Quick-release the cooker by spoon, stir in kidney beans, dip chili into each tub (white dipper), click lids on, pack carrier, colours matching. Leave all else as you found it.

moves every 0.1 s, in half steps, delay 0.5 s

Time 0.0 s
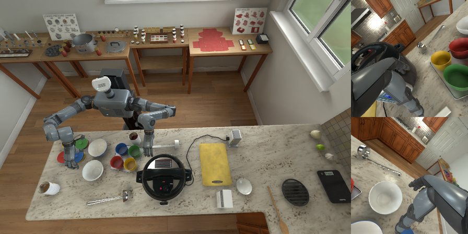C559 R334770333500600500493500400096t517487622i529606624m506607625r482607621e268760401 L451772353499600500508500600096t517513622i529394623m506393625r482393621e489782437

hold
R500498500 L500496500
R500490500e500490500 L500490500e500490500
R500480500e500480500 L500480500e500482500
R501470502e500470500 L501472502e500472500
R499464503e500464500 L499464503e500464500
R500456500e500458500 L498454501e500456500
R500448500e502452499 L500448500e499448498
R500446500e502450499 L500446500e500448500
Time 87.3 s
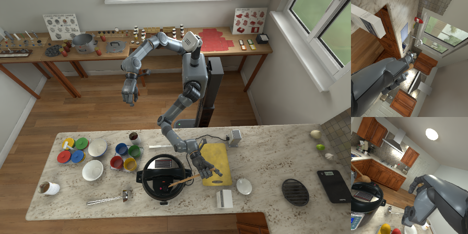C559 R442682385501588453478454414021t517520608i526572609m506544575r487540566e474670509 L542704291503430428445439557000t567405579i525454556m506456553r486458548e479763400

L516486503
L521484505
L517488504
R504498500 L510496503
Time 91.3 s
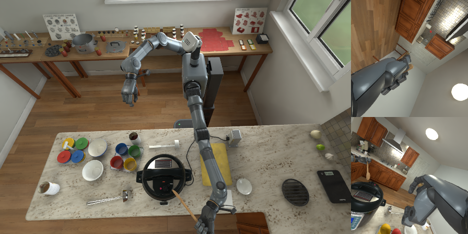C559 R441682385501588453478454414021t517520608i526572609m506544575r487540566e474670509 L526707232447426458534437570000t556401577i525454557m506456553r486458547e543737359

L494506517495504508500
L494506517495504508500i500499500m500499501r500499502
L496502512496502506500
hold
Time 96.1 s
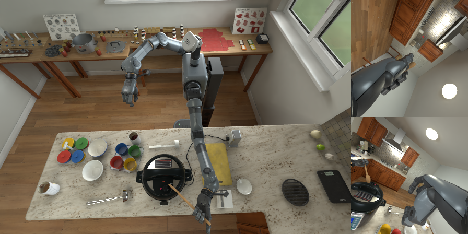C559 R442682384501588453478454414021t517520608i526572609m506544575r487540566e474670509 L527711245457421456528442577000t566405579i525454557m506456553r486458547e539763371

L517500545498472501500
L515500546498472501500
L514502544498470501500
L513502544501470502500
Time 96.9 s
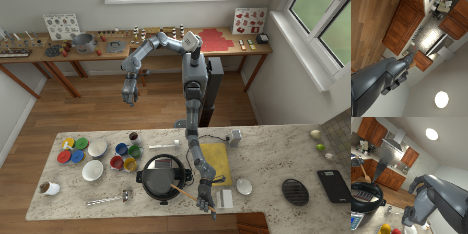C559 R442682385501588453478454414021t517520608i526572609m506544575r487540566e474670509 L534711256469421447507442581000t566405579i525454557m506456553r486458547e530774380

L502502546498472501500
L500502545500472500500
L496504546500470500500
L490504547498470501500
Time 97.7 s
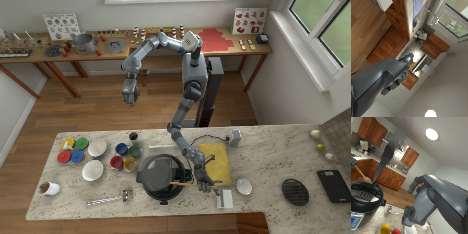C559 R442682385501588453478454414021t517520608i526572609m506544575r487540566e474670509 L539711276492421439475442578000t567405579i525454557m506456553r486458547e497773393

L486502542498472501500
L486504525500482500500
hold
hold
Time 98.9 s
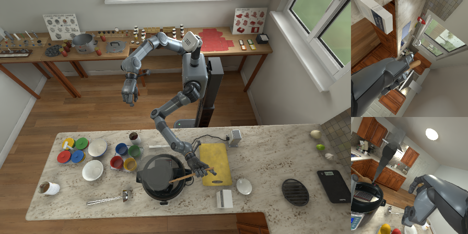C559 R441682385501588453478454414021t517520608i526572609m506544575r487540566e474670509 L539709293513421439450442564000t567405579i525454557m506456553r486458547e468753407

R500500500 L535462519494522479500t498499500
L527472522493526475500
R501498502 L526474524493526475500
L527476526492528473500t498499499i500498498m500497499r500498497
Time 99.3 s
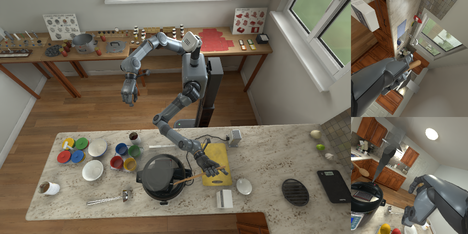C559 R441682385501588453478454414021t517520608i526572609m506544575r487540566e474670509 L551694292512420441450444566000t565404579i525454557m506456553r486458547e473752395

L526480529492528473500e648560508
L522488535492526473500t498499499e645550522
L519496538490526474500t497499500e635538534
L516504541490526474500t496499500
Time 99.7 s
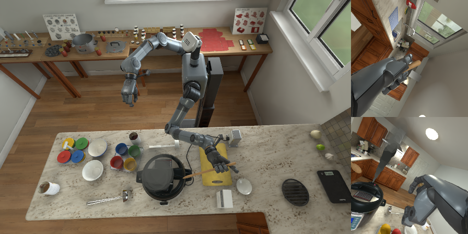C559 R441682384502588453478454414021t517520608i526572609m506544575r487540566e474670509 L558686296490418444453454576000t563403579i525454557m506456553r486458549e494767387

L513508544489526472500
L508516550488526473500
L506524555488524473500t499500499
L503528559488524475500
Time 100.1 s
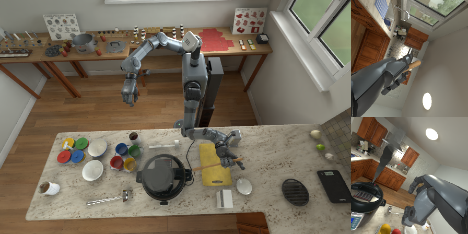C559 R441682384501588453478454414021t517520608i526572609m506544575r487540566e474669509 L562683302464419454462467586000t561402578i525454557m506456553r486458547e523780388

L497530559488526475500e535504540
L492530557486528475500e520502525
L489528556486528475500e516498515
L488524552489528476500e516496509
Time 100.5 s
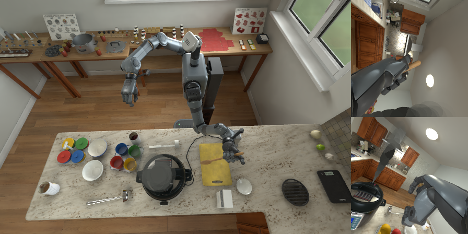C559 R441682384502588453478454414021t517520608i526572609m506544575r487540566e474670509 L563685313441426469474481595000t558401578i525454557m506456553r486458547e548785399

L483520551490530478500e516494503
L478518549492532479500e516494498
L473514547492534479500
L469510544493534481500
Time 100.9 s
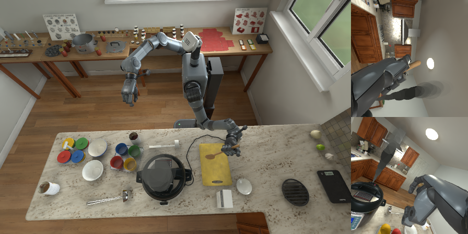C559 R441682385502588453478454414021t517520608i526572609m506544575r487540566e474670509 L561692326424437487489493599000t557401577i525454557m506456553r486458547e557786409

L467510542495534482500
L467510542495534482500
L468508540495532482500
L479504525496520489500
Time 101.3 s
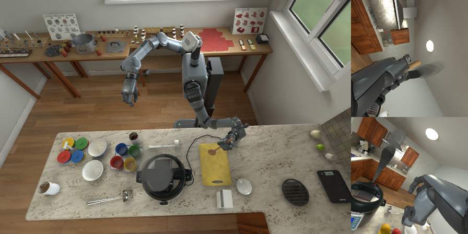C559 R441682385501588453478454414021t517520608i526572609m506544575r487540566e474670509 L557696338414450509510499599000t557401577i525454557m506456553r486458547e561785411

hold
Lm500498500
Li500499499r500499499
hold
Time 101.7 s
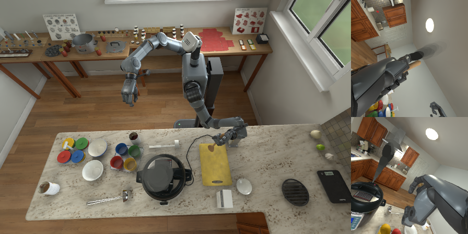C559 R441682385501588453478454414021t517520608i526572609m506544575r487540566e474670509 L550699348413462532535500594000t557401577i525454557m506456553r486458547e565783410

hold
B503500497
B514500487
B528499472
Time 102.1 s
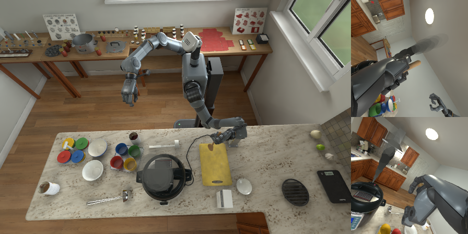C559 R441682385501588453478454414021t517520608i526572609m506544575r487540566e474670509 L548699350414465538540500592000t557401577i525454557m506456553r486458547e566782409

R484504504 B542498458
L474498504501502497500 B552497448
R478506509 B558497444
B560497443
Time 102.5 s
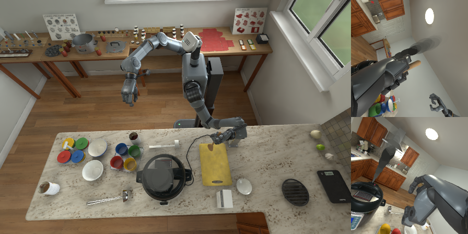C559 R441682385501588453478454414021t517520608i526572609m506544575r487540566e474670509 L547699350414465538540500591000t557401577i525454557m506456553r486458547e565782409

R506496504 B558497446
B552498451
B542498461
R507498497 L508500499 B529499473
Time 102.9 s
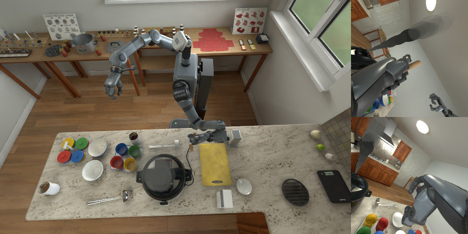C559 R409682400495588453467454418021t517520608i526572609m506544575r487540566e461670518 L510699351420465549553499585000t557401577i525454557m506456553r486458547e540782408

B514499487
R516496492 L517500494 B503500501
L521500492 B498500510
B498500517
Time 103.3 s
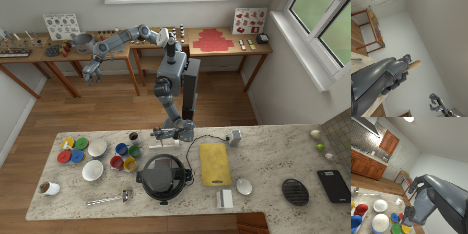C559 R373682426488588454454454424021t517520608i526572609m506544575r487540566e443670534 L464699361429466561566499576000t557401577i525454557m506456553r486458547e503782411

B498500524
L493500503 B497500530
R491502504 B496500537
B496499544
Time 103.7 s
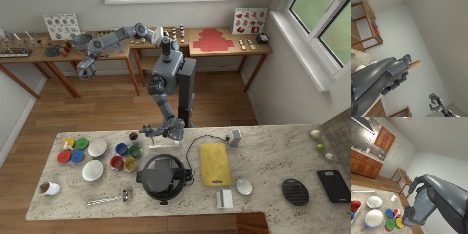C559 R365683432487588454452454426021t517520608i526572609m506544575r487540566e437670539 L455699364431466563568499573000t557401577i525454557m506456553r486458547e491782414

R511498496 B496499551
L507500497 B495499557
L502500499500498500500 B494499562
R498500501 L499498503 B493499567
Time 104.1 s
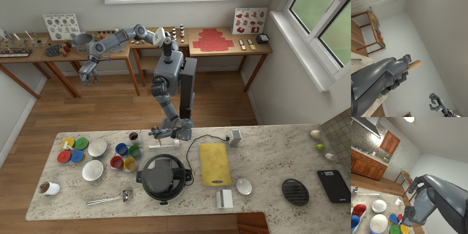C559 R372682421490588454457454422021t517520608i526572609m506544575r487540566e435670534 L467699361426466558562499579000t557401577i525454557m506456553r486458547e498782413

B493499571
B493499575
L504500500 B493499578
B493499580
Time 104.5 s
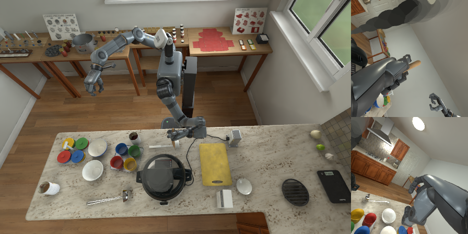C559 R388682400497588453470454416021t517520608i526572609m506544575r487540566e432670524 L491699356418465545549499587000t557401577i525454557m506456553r486458547e512782413

B492499582
B492499584
R501498502 B492499585
B493499584
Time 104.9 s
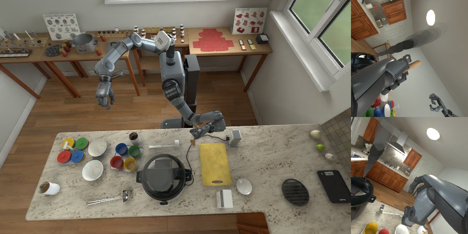C559 R413682378508588453489454412021t517520608i526572609m506544575r487540566e430670508 L523699357410465526528499596000t557401577i525454557m506456553r486458547e531782417

B493499583
B493499581
B492499580
B493499577
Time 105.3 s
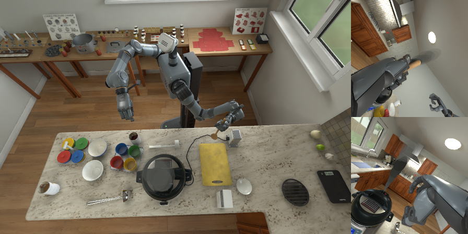C559 R448682359519588457511454412021t517520608i526572609m506544575r487540566e431670489 L560699367406465503503499600000t557401577i525454557m506456553r486458547e552782427

B493499573
B494499569
R496500501 B494499565
B495499560
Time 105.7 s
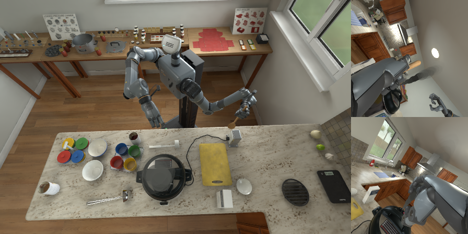C559 R486682350529588463533454417021t517520608i526572609m506544575r487540566e438670472 L592699385408465479478499598000t557401577i525454557m506456553r486458547e570782441

B495499554
B496499548
L497500499 B497499541
R497500499 B497499535
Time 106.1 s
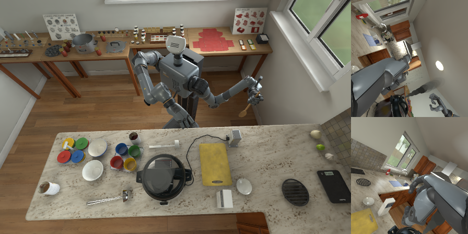C559 R520682350536588470550454427021t517520608i526572609m506544575r487540566e447670458 L616699407415465460458499591000t557401577i525454557m506456553r486458547e582782457

R495500498 B498499528
L497498499 B498499521
B499499513
R496500500 L497498499 B500499507
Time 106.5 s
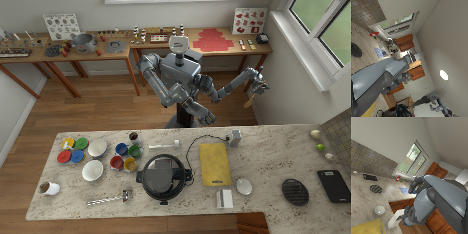C559 R544682354541588476561454435021t517520608i526572609m506544575r487540566e455670449 L630699426423465447444499583000t557401577i525454557m506456553r486458547e589782471

B503499509
B507499523
R501500497 B512499542
R504502499 B516500560
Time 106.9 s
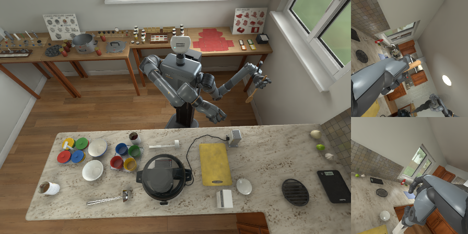C559 R555682357542588479566454440021t517520608i526572609m506544575r487540566e460670445 L636699436427465441438499578000t557401577i525454557m506456553r486458547e592782479

R506502500 L504502500 B518500571
B519501576
B519501574
B517501567
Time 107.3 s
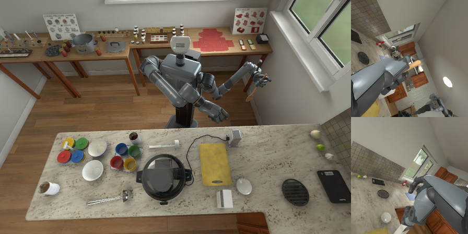C559 R559682358543588480568454443021t517520608i526572609m506544575r487540566e461670442 L637699439429465439435499576000t557401577i525454557m506456553r486458547e592782480

B514500554
B509500537
R498498501 L498500501
R496498501 L498498501
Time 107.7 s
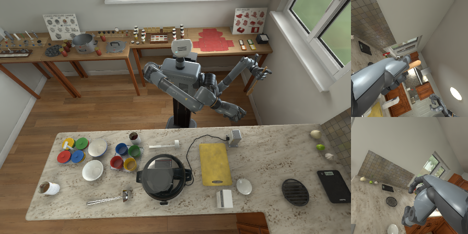C559 R582682361546588489577454456021t517520608i526572609m506544575r487540566e469670427 L643699455441465427422499563000t557401577i525454557m506456553r486458547e591782486

L498498501499502498500
hold
L499500496500500500500
hold
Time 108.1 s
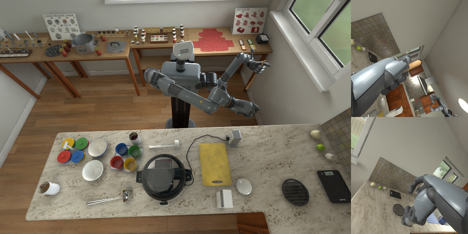C559 R598682366547588495583454467021t517520608i526572609m506544575r487540566e478670416 L646699468452465419414499551000t557401577i525454557m506456553r486458547e590782493

L500500500
hold
hold
Rt500500501i500501502m500500501
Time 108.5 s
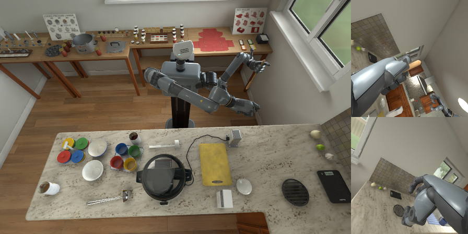C559 R597682367547588495582454467021t517520608i526572609m506544575r487540566e479670415 L646699468451466420415500552000t557401577i525454557m506456553r486458547e590782493

Rt500495508i500508510m500501512r500499505
Rt500484514i502521515m500512532r500502526
Rt500473512i502527511m500542545r498529550
Rt500475506i502520504m500554536r496557547
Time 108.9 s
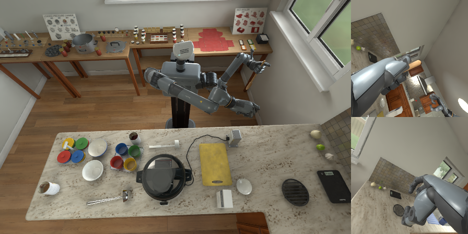C559 R597682366547588495582454467021t517520608i526572609m506544575r487540566e478670415 L646699467451465420415500552000t557401577i525454557m506456553r486458547e590782493

Rm500543515r496556526
Ri500505499m500526501r497537504
Rt500497499m500512499r498518498
hold
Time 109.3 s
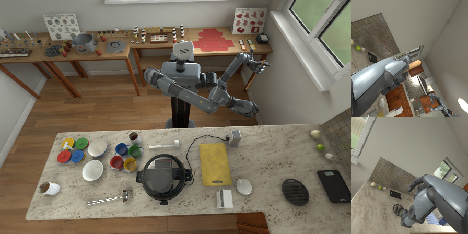C559 R597682366547588495582454467043t517509620i527589623m506549600r487539585e478670415 L646699467451465420415500552000t557401577i525454557m506456553r486458547e590782493

hold
hold
hold
R460522485489502489500t500504502i500497501m500497500r500497500
